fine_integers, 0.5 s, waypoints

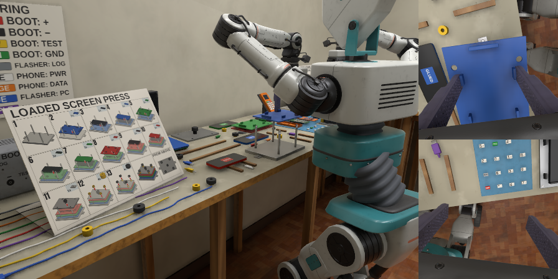R 332 -239 207, 0 0 -100, 0 -100 0, 128. L 316 65 149, 0 -1 -100, -98 -18 0, 88. Base. Camera -599 900 390, 85 -45 -28, -47 -88 -1
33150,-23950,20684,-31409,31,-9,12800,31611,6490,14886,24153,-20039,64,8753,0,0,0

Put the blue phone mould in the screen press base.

33087,-24036,20688,-31397,35,-47,12800,31591,6464,14930,24171,-20057,29,7400,-3,1,1268
